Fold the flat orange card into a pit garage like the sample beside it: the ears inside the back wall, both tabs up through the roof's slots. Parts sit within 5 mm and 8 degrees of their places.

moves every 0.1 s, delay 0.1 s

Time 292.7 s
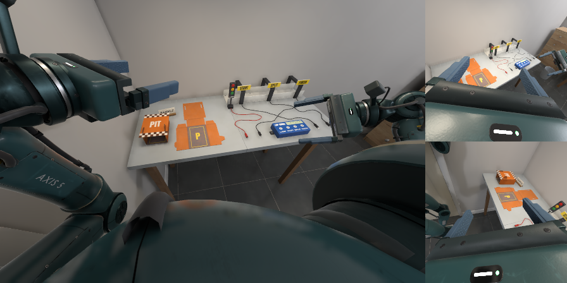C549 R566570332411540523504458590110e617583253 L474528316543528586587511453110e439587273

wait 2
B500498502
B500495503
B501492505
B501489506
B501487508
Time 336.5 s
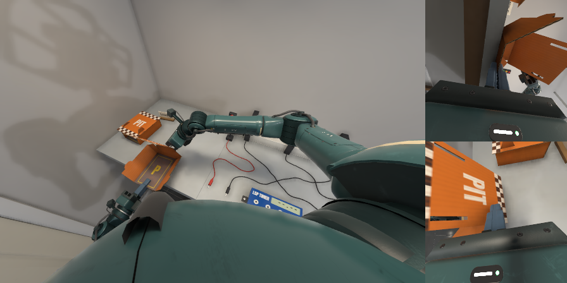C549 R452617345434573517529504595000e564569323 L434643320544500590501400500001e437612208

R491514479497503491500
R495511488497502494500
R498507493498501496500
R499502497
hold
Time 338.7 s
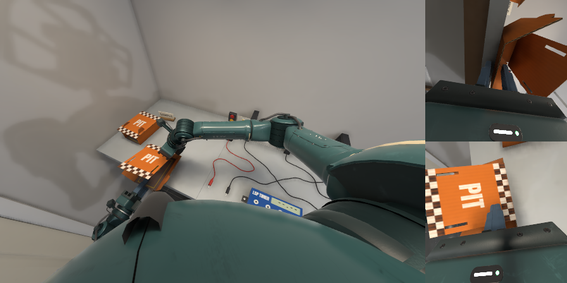C549 R449623338444581516533504594000e555571323 L434643320543500590501400500023e437612208

L483501464511500523500
L491500481518500537500
L498500496522500546500
L500500501524500550500
L501500500524501550500
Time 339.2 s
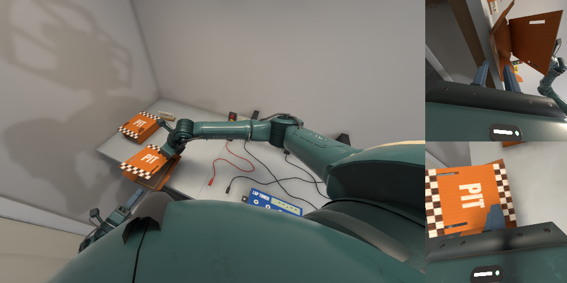C549 R449623338444581516533504594000e555571323 L429643309543500590548416477033e439611201

L501500500523500551500
L510498497517499543505
L527494490507498530500e528496478
L538491485499497519507e534492468
L538490484496497514500e532489468
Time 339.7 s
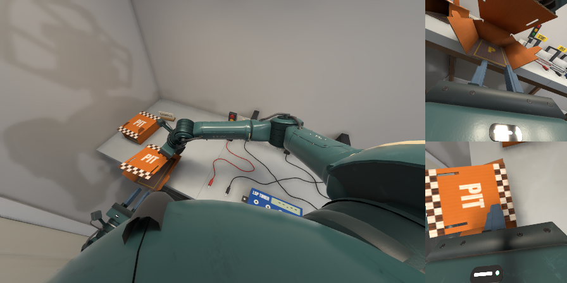C549 R449623338444581516533504594000e556571323 L435642307541504591590486459038e448611198

L529492488497498511500e524490475
L518495493499498507500e514493485
L509497497e507496493
Le502499498
hold
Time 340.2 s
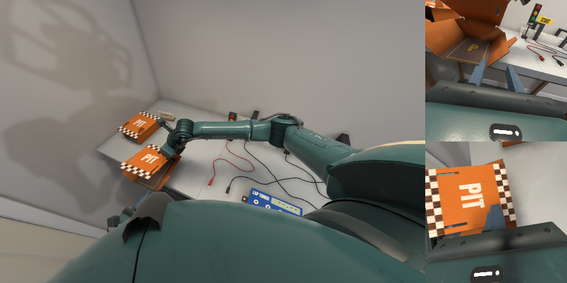C549 R449623338444581516533504594000e555571323 L448638302536514592593500464044e459606187

L500501500499500500500
hold
hold
hold
L504500512501501500497
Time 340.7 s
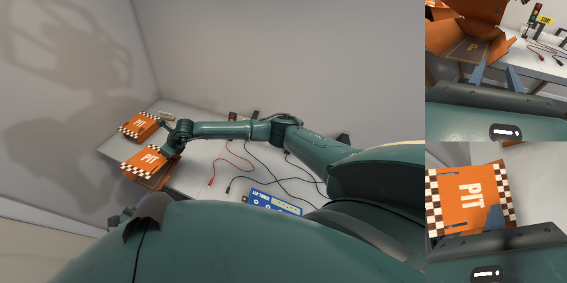C549 R449623338444581516533504594000e555571323 L448638302535515592593500464044e459606187

L508499524
L510499528500500500500
L509500524499499500485
L502498516
L494495508500500500483
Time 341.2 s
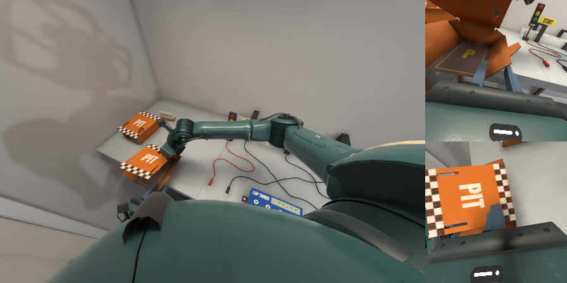C549 R449623338444581516533504594000e555571323 L451638312536514592593500464033e458609195

L489496504
L489497503
L493499502
hold
hold
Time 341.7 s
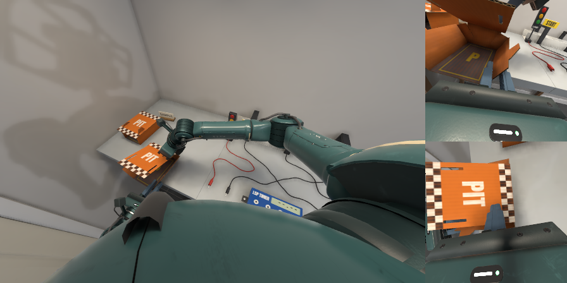C549 R449623338444581516533504594000e555571323 L448637315536514592593500464016e455610197

L500500500500500500484
hold
L500501500
hold
hold
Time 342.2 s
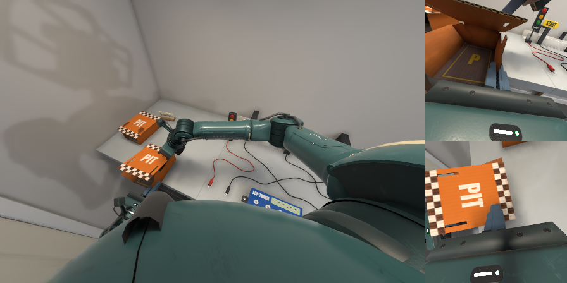C549 R449623338444581516533504594000e555571323 L447636315536514592593500464002e455610197

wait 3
L501503500
hold
hold
R501503503 L501502500497500501500
R503505506 L501501501496500501500
R502506505
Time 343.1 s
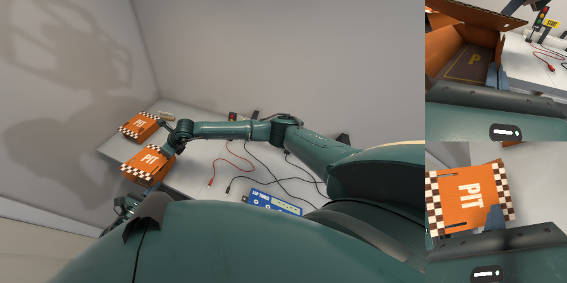C549 R449623339444581516533504594000e555571323 L447636316535516592593500464001e454610197

R500505501 L500501500
R499503499
R499502501 L501501501
R502502506 L504501507
R506501513 L507501513e503502511
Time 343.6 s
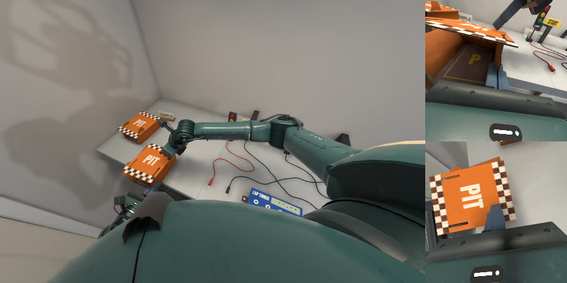C549 R449625340444581516533504594000e555572323 L448636316535517592593500464001e454610197

R510500521 L510501521e504503517
R512500525 L512501525e503504521
R512500526 L512501525
R511500523 L511500522e495503517
R507500514 L507500515e490502510
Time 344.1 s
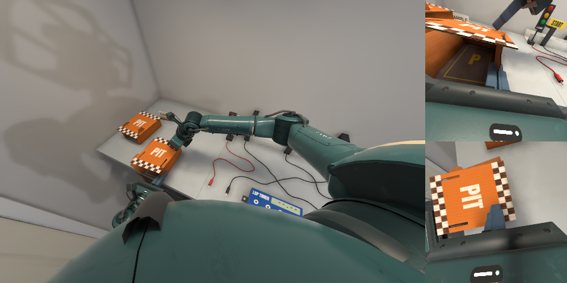C549 R455625352444581516533504594000e558570324 L453636327535517592593500464001e456612206

R503501507 L503501507e490501504
L500501502
hold
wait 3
R500501500
hold
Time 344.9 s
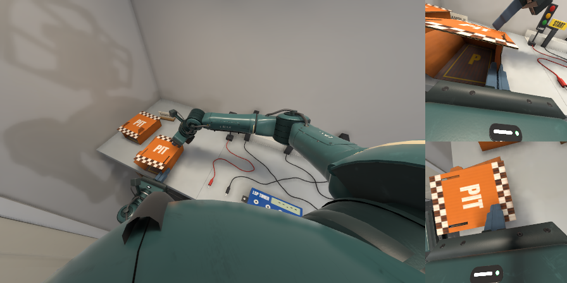C549 R456625355444581516533504594000e559569324 L454636330536517592593500464001e452612209

hold
hold
L500501500499500500522
hold
hold
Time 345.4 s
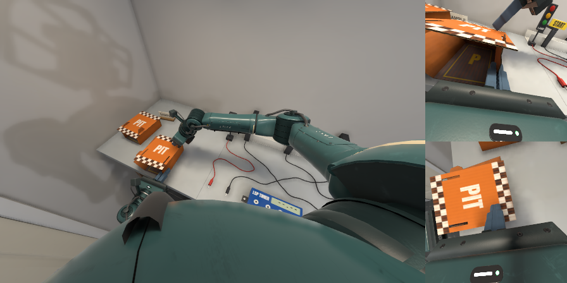C549 R456625355444581516533504594000e559569324 L454636330536517592593500464007e452612209

hold
hold
hold
L496500489501500500517
L489500468502500500500
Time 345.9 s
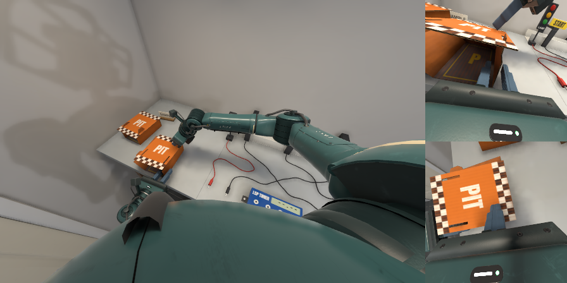C549 R456625355444581516533504594000e559569324 L454636330536517592593500464023e452612209

L478501464503500500521
L467501482
L457501505502499499500
L452502518
L452502521e473502530
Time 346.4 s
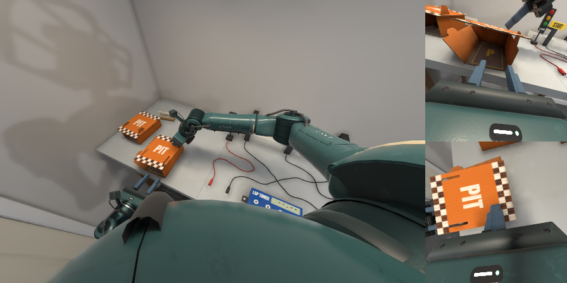C549 R456625355444581516533504594000e559569324 L438637322535514593593500464044e447611202

L455502520e474500529
L465502515e479499523
L479501509e487499514
L490500505e494499507
L497500502e498500503
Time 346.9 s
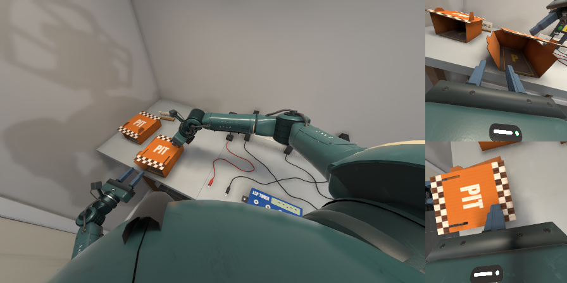C549 R456625355444581516533504594000e559569324 L420638330535514593593500464044e435612214

hold
hold
L500500500
L502500506500500500497
L507501518
L510501527499501500494
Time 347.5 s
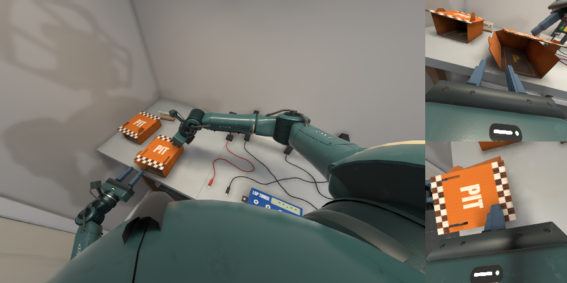C549 R456625355444581516533504594000e559569324 L420638331535514593593500465041e434611216

L511500528
L509498519500500500491
L510497506
L510496498500500500489
L510497496
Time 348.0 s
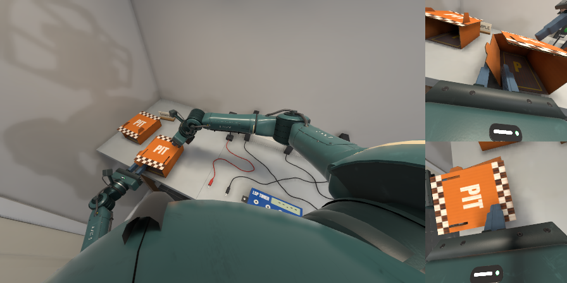C549 R456625355444581516533504594000e559569324 L425638341536514592593500464026e435611224

L508499497
hold
L501500500
L500500500500500500484
hold
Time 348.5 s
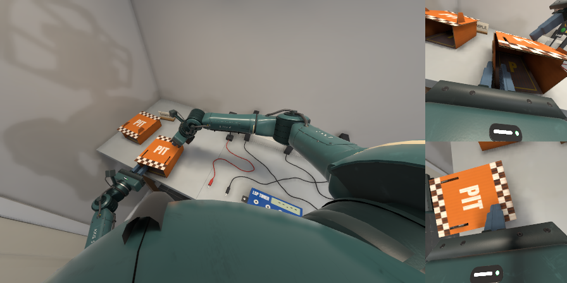C549 R456625355444581516533504594000e559569324 L428637340536514592593500464016e436612222

hold
hold
L500501500
hold
L500502500
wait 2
R500502500 L500500500499500501500
R501503501 L500498500498500501500
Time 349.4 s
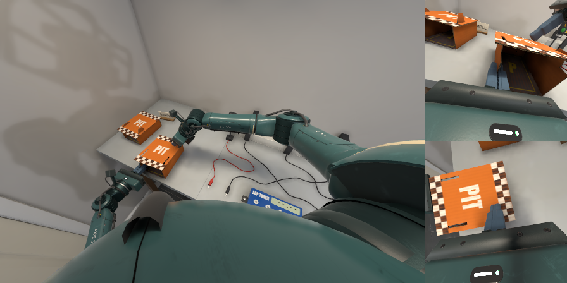C549 R456625355444581516533504594000e559569324 L428637340536514592593500464001e436612222

R501504501
R501505500 L500499500
R500506500 L500500500500500501500
R500507500
hold
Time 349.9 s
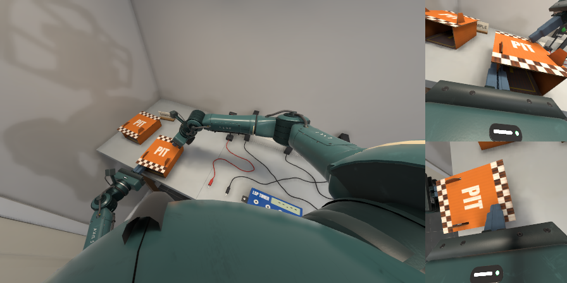C549 R456626355443581517533504594000e559570324 L428636340535516592593501464001e436612221

L500500501500500500521
R500507500
R500507500
hold
R500506500 L499500498499500500511
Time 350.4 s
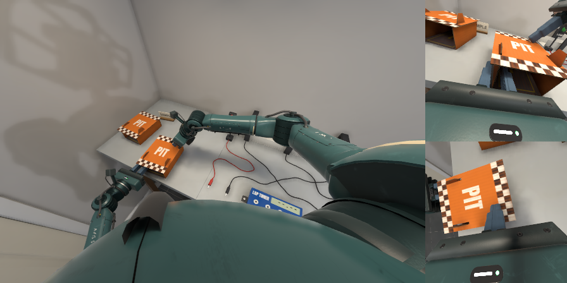C549 R456627355443581517533504594000e559570324 L429636340535516592593501464022e436612222

R500501500 L494498485
R500497500 L488497471500500500513
R500496500 L487496467e499500471
L489495470e500499475
L492497480e500498483
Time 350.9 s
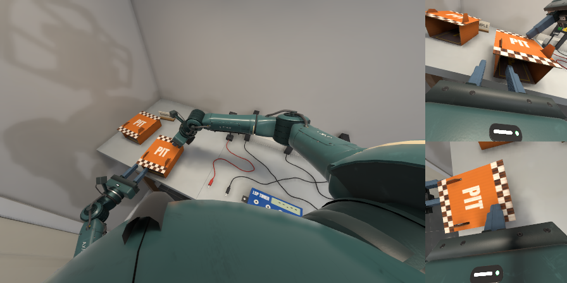C549 R456626355444581516533504594000e559569324 L425635332535517592593501464044e435612212

L495499489e500499491
L498500496
hold
hold
hold
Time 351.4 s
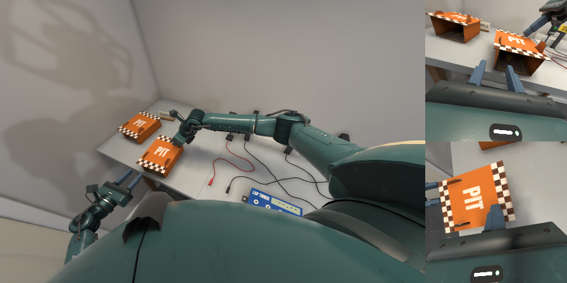C549 R456625355444581516533504594000e559569324 L423634324535516592593501464044e435611207

R507485498500500500522e510490504 L497497490500500500511
R513470496500500500540 L493495479500500500522
R516463495500499500540 L491494474
R516465494500499500540 L491495477
R514468495500500500540 L494497487
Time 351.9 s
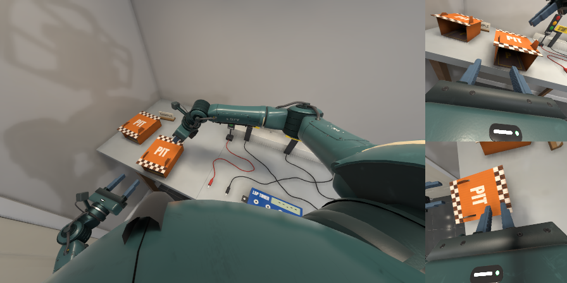C549 R462613353444581516533504594024e565564326 L420632316535516592593501464066e434610201

R513471496500500500537 L498499495
R509480497
R505489498
hold
R500499500
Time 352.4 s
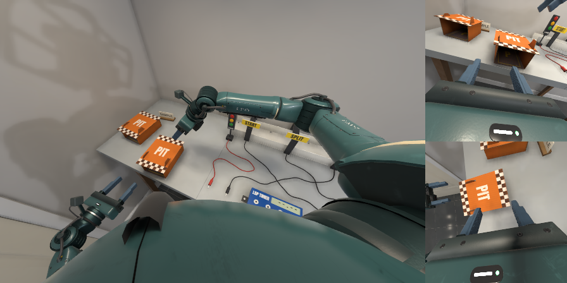C549 R467602351444581516533504594066e572558326 L419632314535516592593501464066e434609198

hold
hold
hold
hold
hold
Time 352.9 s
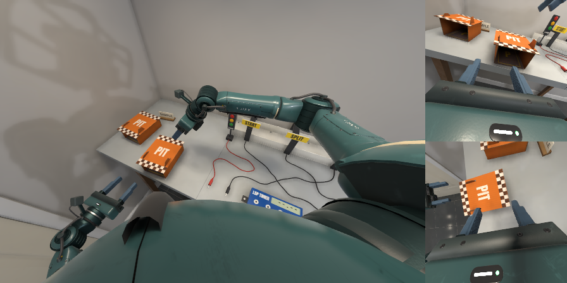C549 R467602351444581516533504594066e572558326 L419632314535516592593501464066e434609198

hold
hold
hold
hold
hold
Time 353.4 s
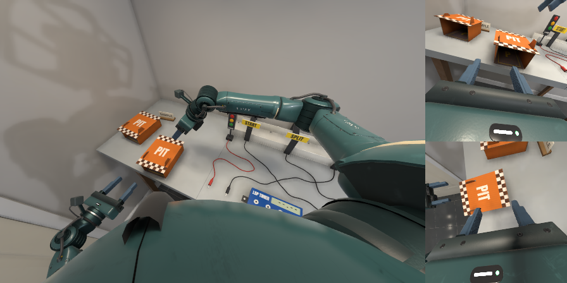C549 R467602351444581516533504594066e572558326 L419632314535516592593501464066e434609198

done
